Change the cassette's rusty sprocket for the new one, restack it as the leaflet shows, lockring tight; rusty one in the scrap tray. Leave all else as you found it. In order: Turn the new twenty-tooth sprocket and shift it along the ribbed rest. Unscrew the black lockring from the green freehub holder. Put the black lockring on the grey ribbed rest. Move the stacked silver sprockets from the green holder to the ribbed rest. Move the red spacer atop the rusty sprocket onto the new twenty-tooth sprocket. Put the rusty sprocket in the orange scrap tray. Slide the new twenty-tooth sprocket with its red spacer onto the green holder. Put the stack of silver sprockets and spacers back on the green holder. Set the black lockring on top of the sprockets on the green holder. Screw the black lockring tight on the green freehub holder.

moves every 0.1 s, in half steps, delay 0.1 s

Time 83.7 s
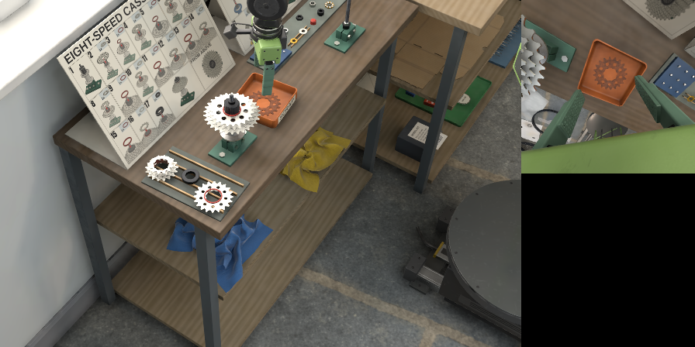C551 R502828594495600499484500599087e563662588

R481418454499518498500
R477438440500520500500
R474454428500520500500
R468470416500520500500
R463486407500520500500
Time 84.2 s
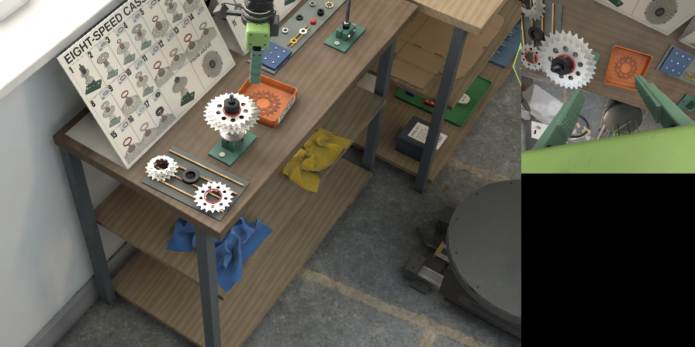C551 R497810580496600500501500600087e570655579

R462496399500522500500
R457498392500524500500
R458502390500524500500
R459506393500522500500
R463514405498520501500
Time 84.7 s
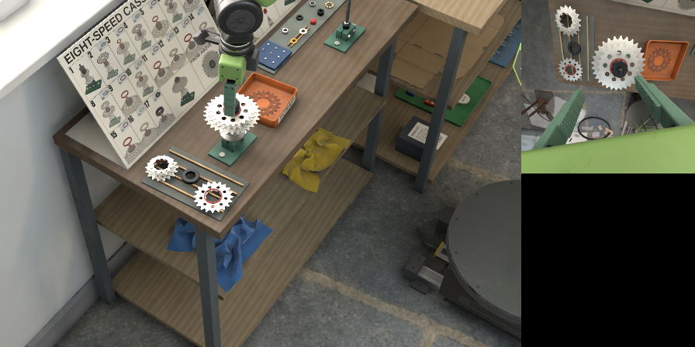C551 R486808552496600501523499597087e566660561

R469526418498520501503
R474544428500520500500
R477560436500518500500
R479578450498518501500
R484594461499518503500
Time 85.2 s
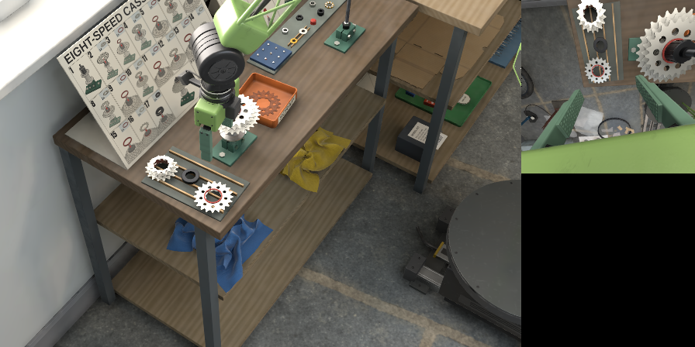C551 R477820528497600502542499591090e555674544

R490604474501514502500
R494604483500508500500
R497584493498504501500
R499556498
R501526502
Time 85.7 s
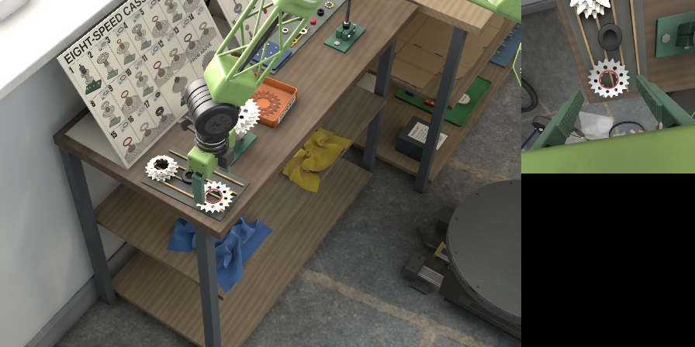C551 R475844523497600502551500586090e545689539

R500508500
hold
hold
hold
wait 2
R500514500
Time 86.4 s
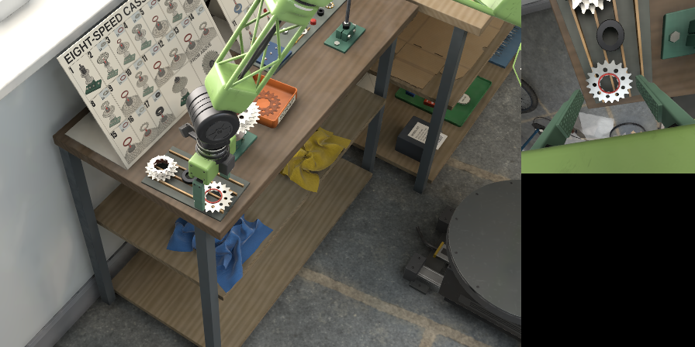C551 R475847523496600502551500586090e544691539

R501526502
R500530500
R500522500
R500512500
hold
